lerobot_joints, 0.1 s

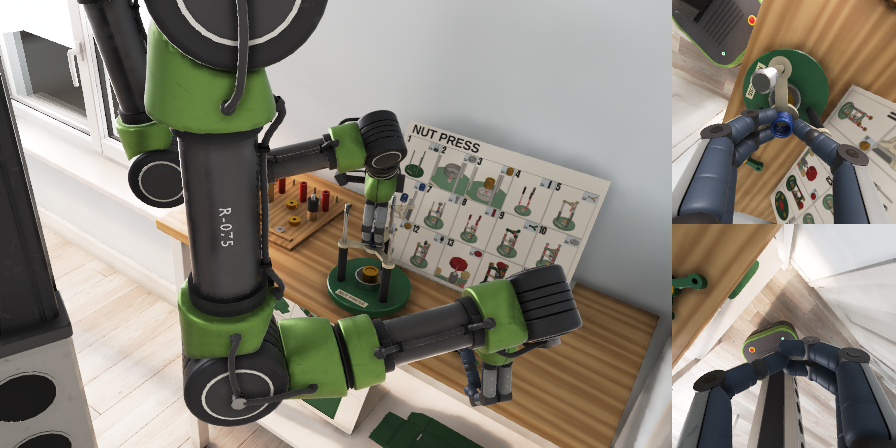R joints 18 -7 108 41 -99 96, 422 -255 119, 0 0 -100, -28 -96 0, 0, tips 0 -4 128, 12 3 131, -12 5 130. L joints -21 4 99 -34 -86 -116, 504 117 134, -2 -4 -100, 70 71 -4, 15, tips 0 16 145, 12 -16 146, -12 -16 147. Torso joints 771. Base. Camera -88 -629 770, 47 70 -55, 85 -52 7
{"right_j1.pos": 17.8, "right_j2.pos": -7.0, "right_j3.pos": 107.8, "right_j4.pos": 40.8, "right_j5.pos": -98.9, "right_j6.pos": 95.9, "right_grip.pos": 0, "right_thumb_x.pos": 0.0, "right_thumb_y.pos": -4.3, "right_thumb_z.pos": 128.2, "right_index_x.pos": 11.5, "right_index_y.pos": 3.5, "right_index_z.pos": 130.6, "right_middle_x.pos": -11.5, "right_middle_y.pos": 5.3, "right_middle_z.pos": 130.4, "left_j1.pos": -21.1, "left_j2.pos": 3.6, "left_j3.pos": 99.2, "left_j4.pos": -34.0, "left_j5.pos": -85.8, "left_j6.pos": -115.9, "left_grip.pos": 12, "left_thumb_x.pos": 0.0, "left_thumb_y.pos": 16.5, "left_thumb_z.pos": 144.8, "left_index_x.pos": 11.5, "left_index_y.pos": -16.3, "left_index_z.pos": 146.2, "left_middle_x.pos": -11.5, "left_middle_y.pos": -15.6, "left_middle_z.pos": 146.5, "t1.pos": 770.8, "forward.pos": 0.0, "left.pos": 0.0, "turn_left.pos": 0.0}

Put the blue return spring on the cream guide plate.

{"right_j1.pos": 17.8, "right_j2.pos": -7.0, "right_j3.pos": 107.8, "right_j4.pos": 40.8, "right_j5.pos": -98.9, "right_j6.pos": 95.9, "right_grip.pos": 0, "right_thumb_x.pos": 0.0, "right_thumb_y.pos": -3.8, "right_thumb_z.pos": 128.1, "right_index_x.pos": 11.5, "right_index_y.pos": 3.6, "right_index_z.pos": 129.6, "right_middle_x.pos": -11.5, "right_middle_y.pos": 4.8, "right_middle_z.pos": 130.1, "left_j1.pos": -21.1, "left_j2.pos": 3.6, "left_j3.pos": 99.2, "left_j4.pos": -34.0, "left_j5.pos": -85.8, "left_j6.pos": -115.9, "left_grip.pos": 10, "left_thumb_x.pos": 0.0, "left_thumb_y.pos": 16.5, "left_thumb_z.pos": 144.8, "left_index_x.pos": 11.5, "left_index_y.pos": -16.3, "left_index_z.pos": 146.2, "left_middle_x.pos": -11.5, "left_middle_y.pos": -15.1, "left_middle_z.pos": 146.5, "t1.pos": 770.8, "forward.pos": 0.0, "left.pos": 0.0, "turn_left.pos": 0.0}
